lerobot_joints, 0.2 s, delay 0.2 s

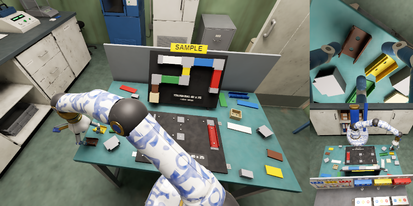R joints -58 52 15 64 -13 66 70, 311 537 916, 1 -1 -100, 100 4 1, 69, tips 0 -42 147, 37 21 147, -37 21 146. Torso joints 532. Base. Camera 18 161 1553, 65 8 -76, 12 -99 0
{"j1.pos": -57.6, "j2.pos": 52.2, "j3.pos": 14.7, "j4.pos": 63.9, "j5.pos": -13.4, "j6.pos": 65.6, "j7.pos": 70.3, "grip.pos": 49, "thumb_x.pos": 0.0, "thumb_y.pos": -42.3, "thumb_z.pos": 146.6, "index_x.pos": 36.6, "index_y.pos": 21.2, "index_z.pos": 146.5, "middle_x.pos": -37.2, "middle_y.pos": 21.2, "middle_z.pos": 146.4, "t1.pos": 532.2, "forward.pos": 0.0, "left.pos": 0.0, "turn_left.pos": 0.0}

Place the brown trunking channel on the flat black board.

{"j1.pos": -57.6, "j2.pos": 51.6, "j3.pos": 14.7, "j4.pos": 65.3, "j5.pos": -13.3, "j6.pos": 64.7, "j7.pos": 70.5, "grip.pos": 49, "thumb_x.pos": 0.0, "thumb_y.pos": -42.2, "thumb_z.pos": 146.7, "index_x.pos": 36.5, "index_y.pos": 21.2, "index_z.pos": 146.6, "middle_x.pos": -37.3, "middle_y.pos": 21.2, "middle_z.pos": 146.5, "t1.pos": 532.2, "forward.pos": 0.0, "left.pos": 0.0, "turn_left.pos": 0.0}
